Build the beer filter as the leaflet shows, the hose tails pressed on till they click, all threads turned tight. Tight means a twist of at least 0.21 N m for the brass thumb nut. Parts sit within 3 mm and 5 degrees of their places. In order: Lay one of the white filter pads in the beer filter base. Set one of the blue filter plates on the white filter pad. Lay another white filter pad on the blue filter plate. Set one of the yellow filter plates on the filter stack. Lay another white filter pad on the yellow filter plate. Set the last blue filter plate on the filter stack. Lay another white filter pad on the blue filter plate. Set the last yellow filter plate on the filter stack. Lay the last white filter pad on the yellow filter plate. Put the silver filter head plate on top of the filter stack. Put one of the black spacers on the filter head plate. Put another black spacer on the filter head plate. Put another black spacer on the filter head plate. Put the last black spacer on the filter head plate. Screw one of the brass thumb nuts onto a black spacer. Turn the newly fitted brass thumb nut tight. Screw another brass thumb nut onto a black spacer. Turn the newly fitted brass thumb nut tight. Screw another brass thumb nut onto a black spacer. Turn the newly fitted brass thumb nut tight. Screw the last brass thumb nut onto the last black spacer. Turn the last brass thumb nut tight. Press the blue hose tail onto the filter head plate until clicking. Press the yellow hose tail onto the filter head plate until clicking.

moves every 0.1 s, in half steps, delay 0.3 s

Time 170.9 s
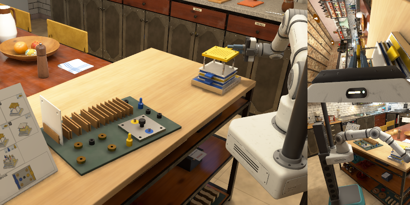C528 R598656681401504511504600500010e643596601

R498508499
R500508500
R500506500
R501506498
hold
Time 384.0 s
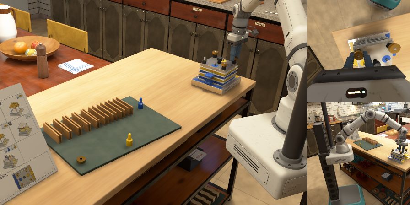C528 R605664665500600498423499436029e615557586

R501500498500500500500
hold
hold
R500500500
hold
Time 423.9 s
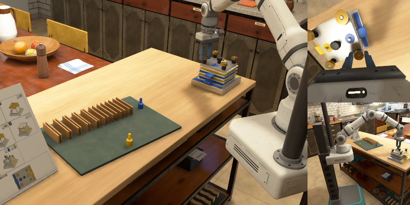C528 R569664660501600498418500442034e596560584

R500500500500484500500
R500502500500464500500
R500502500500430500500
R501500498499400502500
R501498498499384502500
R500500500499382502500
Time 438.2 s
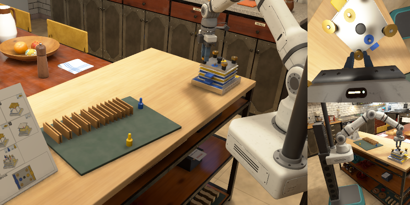C528 R569665660501600498523498403027e596560584

hold
hold
hold
R500498500501524498500
R500498500501546498500
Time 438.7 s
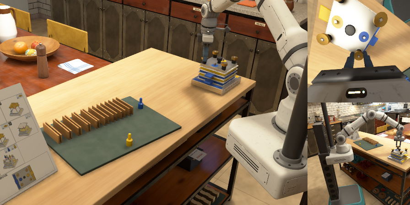C528 R569665660501600498493498400027e596561584

R500498500501560498500
R500498500501558498500
R500498500501538498500
hold
hold
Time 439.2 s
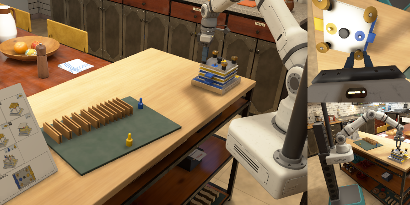C528 R569665660501600498464498407027e596561584

hold
R500498500502504501510
R500498500502504501509
hold
hold
hold
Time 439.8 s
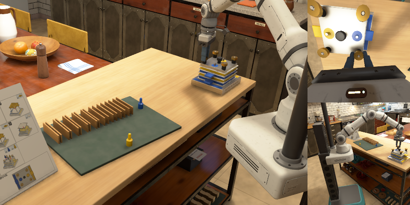C528 R569665660501600498454499411027e596561584

hold
R501492498
R501478498
R493460493501494498490
R481446481502486497500
R460444465503476495500
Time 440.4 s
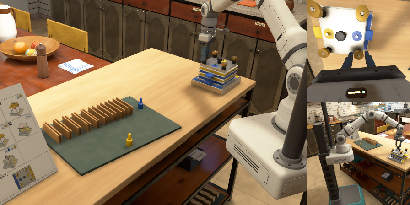C528 R569664660501600499453499412036e596560584

R444456450503468495500
R431474442503462495500
R425490436502460497500
R422498433501460498500
R421504431501460498500
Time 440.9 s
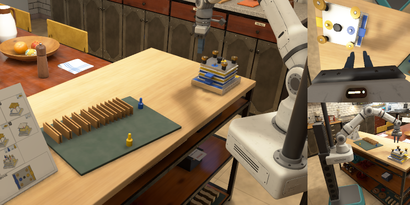C528 R560652653504600501470503405026e594552577

R419510430501460498500
R419514427498460499500
R420518425498460499500
R421522423497462501500
R422528422499462502500
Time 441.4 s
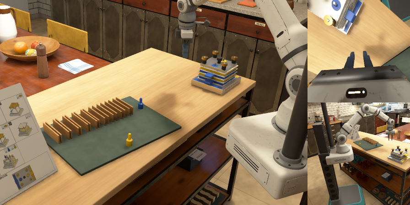C528 R540653636505600505505504400026e584547567

R423532420498464503500
R425538421496464502500
R426540422496466502500
R429544422496468502500
R432546421496470502500
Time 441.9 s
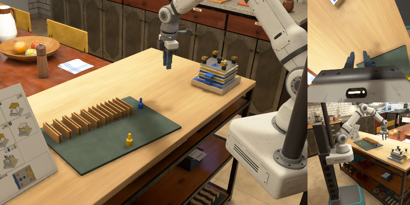C528 R521659616503600505538503407026e574547559

R434548425496472502500
R436548429496472502500
R449542439496478502500
R466530457497484501500
R482516477497492501500
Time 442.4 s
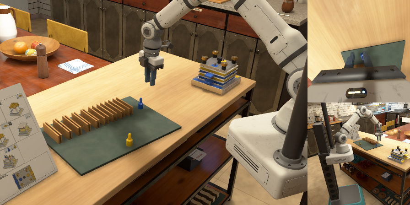C528 R503671597501600502561501421026e563552552

R492506490
hold
hold
hold
R498510499
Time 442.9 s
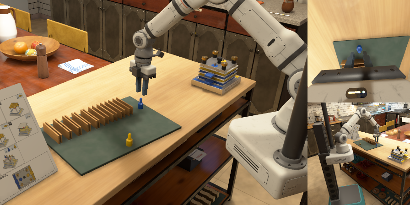C528 R497677589500600500569500427026e556557550

R498522496
R499538494
R498546496
R499544497
R500532500
R500516500
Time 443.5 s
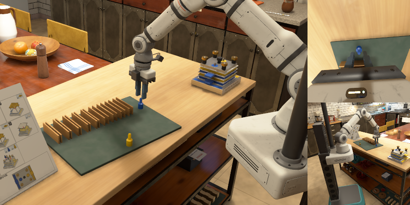C528 R496682588500600500569500427026e555559550

hold
R500500500
R500498500502500501474
hold
hold
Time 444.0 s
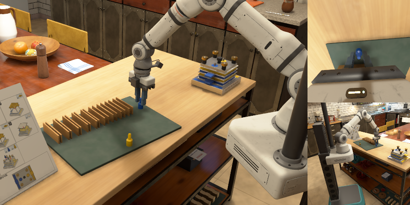C528 R496688588500600500569500427026e553563551

hold
hold
hold
hold
hold
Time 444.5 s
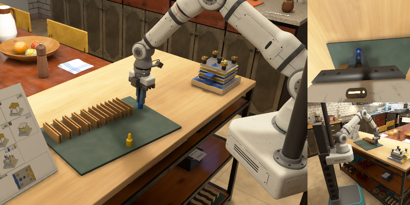C528 R496687588500600500569501427011e553563551

R502488501
R503472502
R514446511
R529430525
R548424545499498497500
R561432558
R571442564
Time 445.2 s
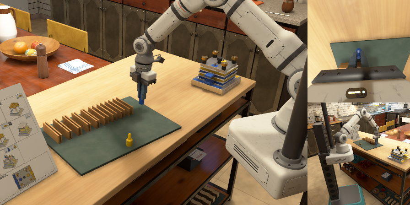C528 R498680589499600501569501427011e555559551

R576450567501500498500
R578454567
R578458567501498498500
R579460567
R581464566
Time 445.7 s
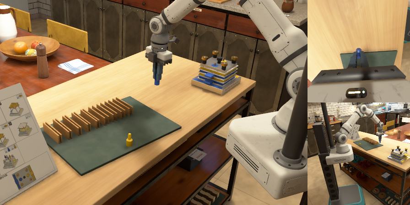C528 R514665604500600500569500428011e568549554

R583466567
R586468566
R586470566502500501500
R587474565
R588478563500502500500
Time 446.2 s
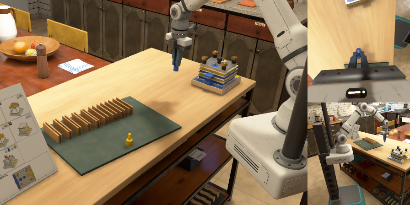C528 R534656621501600500570500429011e580543560

R588482563499502502500
R590484564
R591490562
R591496562
R590508560501502498500
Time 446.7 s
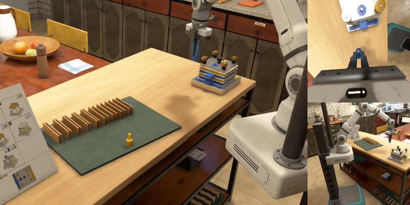C528 R556650638499600500569501428011e592542565

R580522553
R563536543498502499500
R533540526
R512536510
R502520501
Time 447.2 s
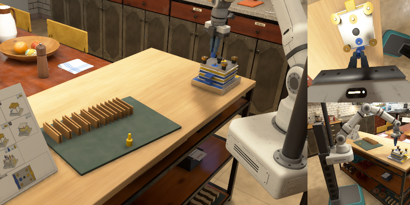C528 R578652652499600500569501427011e602545573

hold
hold
hold
hold
R498500499
R498504499501500498500
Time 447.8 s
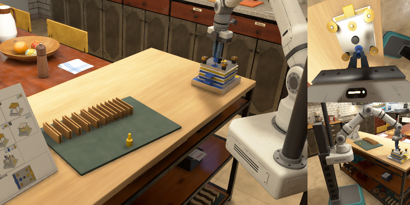C528 R581658655499600499568500427011e604550578

R498508499
R498510499
R498510499
R500510500
R500510500
R500512500
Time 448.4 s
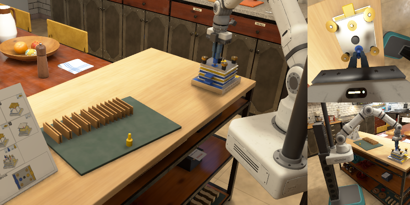C528 R581659654500600500568500427011e603550578

R501512498
R501512498
R500510500
R500512500
R500516500
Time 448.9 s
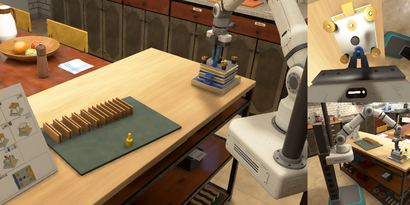C528 R581662654500600500568500427011e603551579

R500520500
R500522500
R500524500500500500500
hold
R500524500
hold
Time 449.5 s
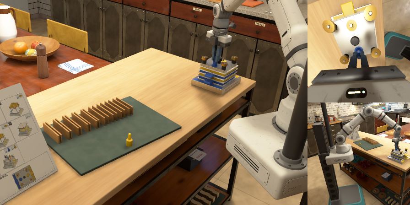C528 R581663654500600500568500427011e603552580

hold
R500516500
R500508500
R500500500
R500494500
R500492500
hold
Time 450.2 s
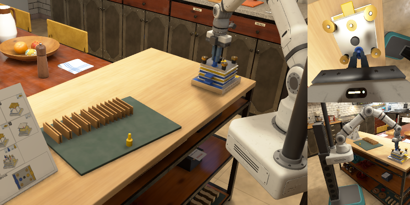C528 R581663654500600500568500427011e603552579

hold
R501498498
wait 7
R500500500500500500515
hold
hold
hold
hold
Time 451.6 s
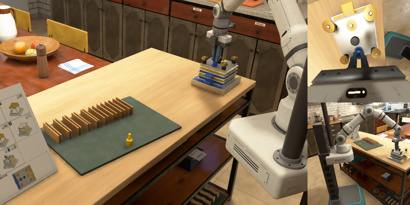C528 R581663654500600500568500427011e603551579

hold
R501496498
R501480498
R498462496
R491448487
R481446471498498499500
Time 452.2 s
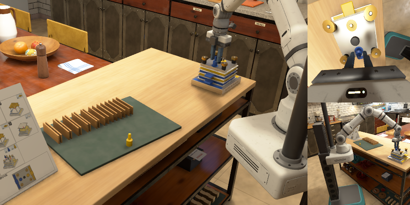C528 R581662654500600500568500427026e603551579

R464456444497496498500
R450468423495494497500
R439482409495494497500
R436492407493492496500
R437500405493492496500
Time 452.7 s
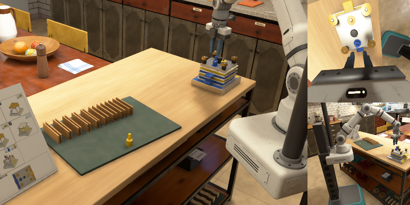C528 R577651649500600500569499428026e602544573

R437504405493492496500
R437506405495492497500
R436508407495490497500
R436512407497490498500
R436512407497492498500
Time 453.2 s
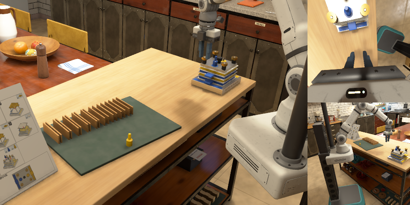C528 R561649626504600495574493433026e595537560

R438512408498492499500
R437514410499490497500
R437518410499490497500
R437518410499492497500
R437520410500492500500
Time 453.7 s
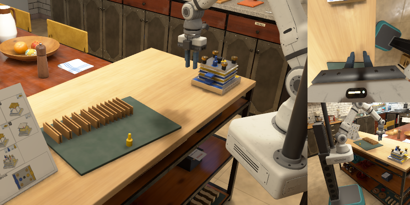C528 R545652602508599493579490439026e587534550

R438520408502490501500
R438522408502490501500
R438522408502490501500
R439526409502490501500
R438526411502488501500
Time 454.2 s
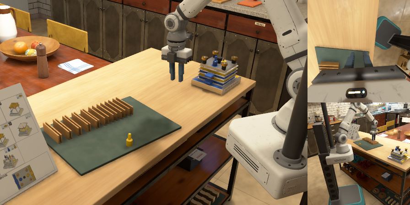C528 R531656582510599494583489445026e578534541

R438526411502488504500
R437528410501490506500
R437530410501490506500
R437530410501490506500
R438530411500490507500
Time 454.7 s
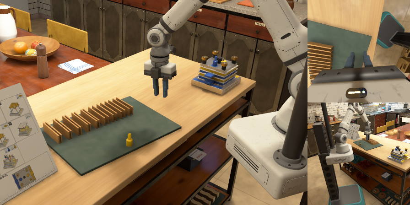C528 R515662559510599498588490453026e567537531

R440532412499490509500
R439532416499490509500
R445530422500492507500
R458522443500494507500
R476514463500496504500
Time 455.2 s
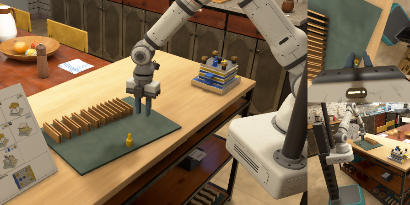C528 R498671534504600500592496461026e557542520

R489506484
hold
R500500500
hold
hold
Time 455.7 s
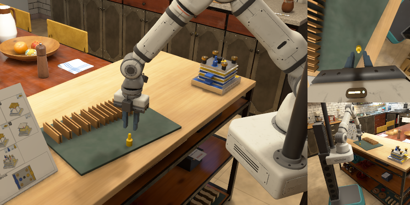C528 R489676521500600501594500466026e551547513

R500500500
R501510498
R499522497
R498538496
R497546498
R498544499
R500532500
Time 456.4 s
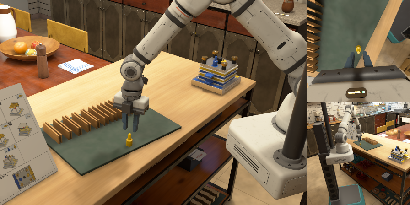C528 R489678521500600500594500466026e550548513

R500516500
R500506500
hold
R500500500500500500474
hold
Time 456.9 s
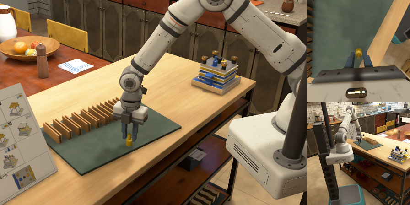C528 R489687520500600500594500466026e545554514

hold
hold
hold
hold
hold
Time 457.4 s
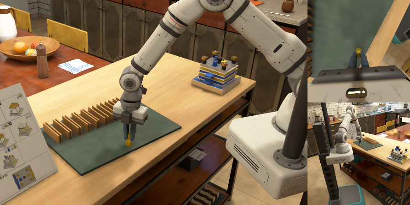C528 R489687520500600500594500466011e545554514

hold
R500488500
R503470502
R513452517498500499500
R527442536498500496500
R542444560497500493500
R553450577499500490500
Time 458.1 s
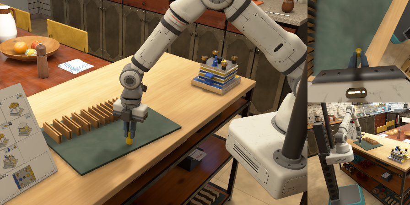C528 R489684521500600500594500466011e547552514

R563458587498500489500
R565464591499500487500
R567468592498502489500
R565470591498500489500
R565472591496500491500
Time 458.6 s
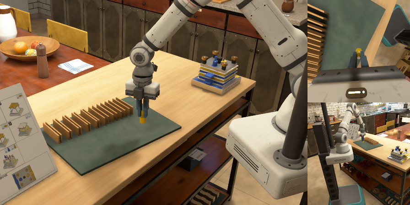C528 R501671538507600498594493466011e557543521

R565474591496500491500
R567474592496500491500
R567474592495498492500
R565476591496498495500
R563476590498500496500
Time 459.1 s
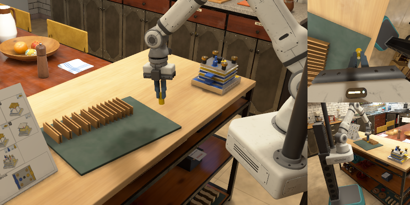C528 R516664559514599495593485466011e566538533

R565476591498500499500
R564476593498498499500
R564478593
R562478592500498500500
R562480592501498503500
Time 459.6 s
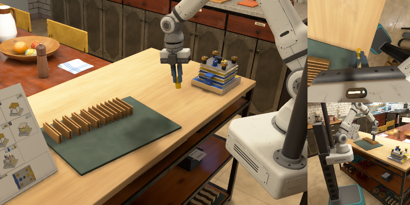C528 R534658584517598491592481467011e576536544

R563478595502498504500
R563480595504498505500
R562480596504498505500
R563482595504498505500
R562484596506498506500
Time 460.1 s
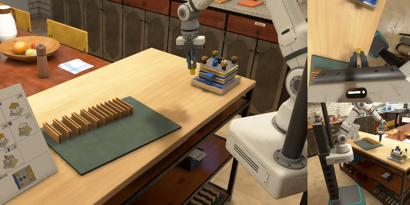C528 R550652608516598491593482469011e585537554

R562486596506498506500
R562486596506500506500
R563486595506500506500
R564488593507500507500
R564490593507500507500
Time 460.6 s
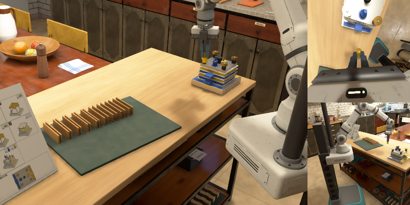C528 R565648632510599495595489470011e594539563

R566496594506500506500
R567506592503500507500
R566518587503500507500
R558534577503500507500
R548544562501500506500
